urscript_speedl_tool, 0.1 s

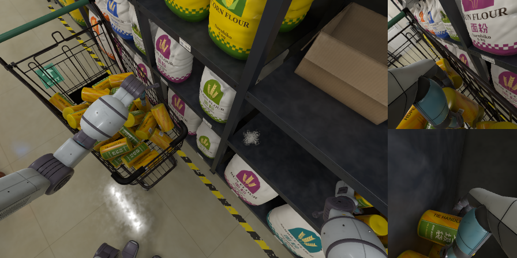R 718 892 127, 83 51 -21, 22 4 97, 80, tips 22 8 153, 30 108 155, 6 108 155. L -270 888 646, 0 100 0, 42 -1 -91, 52, tips 21 -15 154, 30 -86 155, 6 -88 154. Base. Camera 1675, 1 89 46, 100 -2 0

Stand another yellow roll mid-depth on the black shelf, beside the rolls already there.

speedl(in_tool([0.007, -0.001, -0.051, 0.00, 0.00, 0.00]), a=5) # right
rq_move(84) # right
set_thumb([0.000, 0.000, 0.000]) # right
set_index([0.000, 0.000, 0.000]) # right
set_middle([0.000, 0.000, 0.000]) # right
speedl(in_tool([-0.006, -0.002, -0.054, 0.00, 0.00, 0.00]), a=5) # left
rq_move(178) # left
set_thumb([0.000, 0.000, 0.000]) # left
set_index([0.000, 0.000, 0.000]) # left
set_middle([0.000, 0.000, 0.000]) # left
set_base([0.000, 0.000, 0.00])
